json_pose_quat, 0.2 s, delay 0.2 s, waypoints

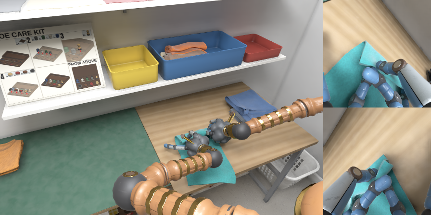R 788 -55 39, 72 3 -69, -69 2 -72, 3, tips 0 -9 178, 139 0 161, 0 13 177, 22 0 138. L 767 91 46, 86 -7 -50, 50 -1 86, 2, tips 0 9 178, 140 0 161, 0 -12 176, 23 0 138. Base. Camera 85 512 920, 72 -27 -64, -35 -94 1
{"right": {"position": [0.788, -0.055, 0.039], "rotation": [0.291, -0.650, 0.651, -0.264], "gripper": 0.003, "thumb": [0.000, -0.009, 0.178], "index": [0.139, 0.000, 0.161], "middle": [0.000, 0.013, 0.177], "ring": [0.022, 0.000, 0.138]}, "left": {"position": [0.767, 0.091, 0.046], "rotation": [0.372, 0.629, 0.596, 0.332], "gripper": 0.002, "thumb": [0.000, 0.009, 0.178], "index": [0.140, 0.000, 0.161], "middle": [0.000, -0.012, 0.176], "ring": [0.023, 0.000, 0.138]}, "base": [0.000, 0.000, 0.000]}

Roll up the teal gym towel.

{"right": {"position": [0.788, -0.055, 0.035], "rotation": [0.279, -0.654, 0.656, -0.251], "gripper": 0.000, "thumb": [0.000, 0.005, 0.169], "index": [0.140, 0.000, 0.160], "middle": [0.000, -0.001, 0.170]}, "left": {"position": [0.769, 0.090, 0.038], "rotation": [0.321, 0.655, 0.625, 0.280], "gripper": 0.000, "thumb": [0.000, -0.005, 0.169], "middle": [0.000, 0.001, 0.169]}, "base": [0.000, -0.001, 0.000]}
